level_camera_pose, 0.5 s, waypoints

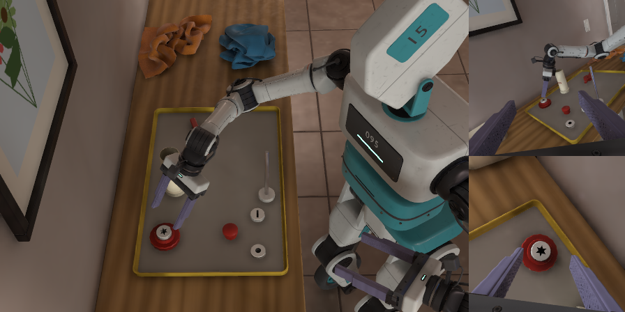R -234 1311 879, -42 87 -25, -70 -14 70, 79. L 216 1105 626, -80 16 58, 60 19 78, 106. Base. Camera 1410, -3 77 63, 100 4 0
R441828470458587475430486570079 L554776406420516558560519578106 B500500500

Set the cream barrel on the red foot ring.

R450813489479597487403477488082 L529789419419525552556513582106
